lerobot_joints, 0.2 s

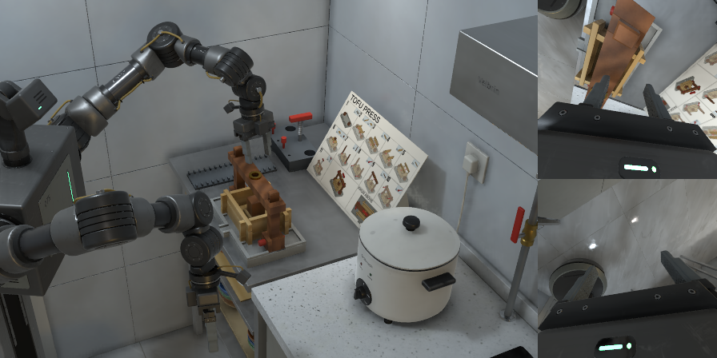R joints 126 17 -130 103 -73 17 150, 548 -266 137, 11 -31 -94, 23 -92 33, 110. L joints 129 38 -124 86 -74 30 -89, 586 350 219, 13 -11 -99, 71 71 2, 60. Torso joints 649. Base. Camera 777 -1365 1316, -8 82 -56, 100 9 0
{"right_j1.pos": 125.8, "right_j2.pos": 17.1, "right_j3.pos": -130.5, "right_j4.pos": 102.7, "right_j5.pos": -72.9, "right_j6.pos": 17.5, "right_j7.pos": 150.4, "right_grip.pos": 100, "left_j1.pos": 129.5, "left_j2.pos": 38.1, "left_j3.pos": -123.8, "left_j4.pos": 86.2, "left_j5.pos": -74.3, "left_j6.pos": 29.8, "left_j7.pos": -89.3, "left_grip.pos": 54, "t1.pos": 648.9, "forward.pos": 0.0, "left.pos": 0.0, "turn_left.pos": 0.0}

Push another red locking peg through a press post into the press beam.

{"right_j1.pos": 125.9, "right_j2.pos": 17.1, "right_j3.pos": -130.5, "right_j4.pos": 102.7, "right_j5.pos": -73.0, "right_j6.pos": 17.5, "right_j7.pos": 150.4, "right_grip.pos": 100, "left_j1.pos": 131.3, "left_j2.pos": 37.1, "left_j3.pos": -130.6, "left_j4.pos": 83.8, "left_j5.pos": -76.6, "left_j6.pos": 26.2, "left_j7.pos": -78.1, "left_grip.pos": 31, "t1.pos": 648.4, "forward.pos": 0.0, "left.pos": 0.0, "turn_left.pos": 0.0}
